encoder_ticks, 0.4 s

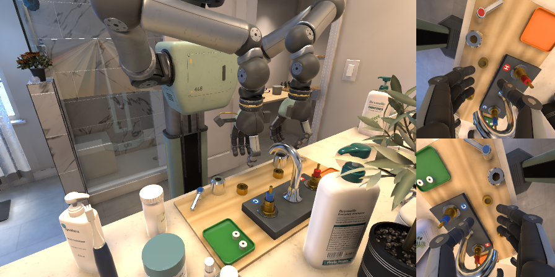R joints 122 24 -112 114 -69 26 18, 447 -79 156, -5 3 -100, -94 32 6, 42, tips 0 -31 145, 23 28 147, 0 29 147, -23 28 146. L joints 127 24 -119 115 -64 29 15, 451 98 157, -6 -2 -100, 95 29 -7, 41, tips 0 31 145, 23 -28 146, 0 -28 146, -23 -28 146. Torso joints 756. Base. Camera 863 -468 467, -77 48 -41, 53 85 -1
3432,2324,777,3350,1264,2342,2256,42,0,-31,145,23,28,147,0,29,147,-23,28,146,3491,2321,696,3355,1322,2375,2221,41,0,31,145,23,-28,146,0,-28,146,-23,-28,146,756,0,0,2048

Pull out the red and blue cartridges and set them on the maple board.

3450,2301,720,3257,1271,2336,1960,41,0,-30,145,23,28,147,0,29,147,-23,28,146,3503,2294,640,3263,1328,2370,1951,41,0,30,145,23,-28,146,0,-28,147,-23,-28,146,756,0,0,2048
